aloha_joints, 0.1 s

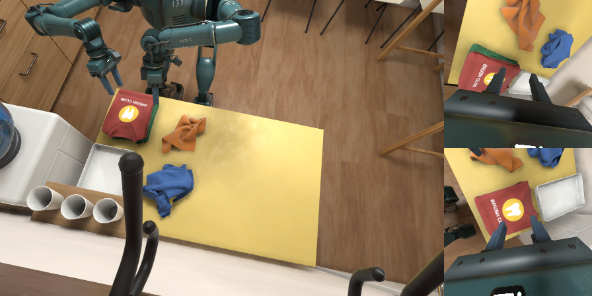R joints 90 40 -66 113 -98 91 -16, 468 -99 972, 38 25 -89, 93 -8 37, 50. L joints 125 25 -107 108 95 -75 12, 468 58 969, 42 1 -91, 85 36 40, 51. Torso joints 260. Base. Camera 903 354 1796, -33 -1 -94, -21 98 6
[2.190, 0.430, -1.870, 1.882, 1.663, -1.317, 0.209, 0.46, 1.569, 0.691, -1.154, 1.972, -1.708, 1.594, -0.287, 0.46, 0.260, 0.000, 0.000, 0.000]

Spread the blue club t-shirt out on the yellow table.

[2.190, 0.432, -1.870, 1.883, 1.663, -1.316, 0.208, 0.46, 1.570, 0.689, -1.154, 1.971, -1.708, 1.595, -0.285, 0.46, 0.260, 0.013, 0.022, 0.000]
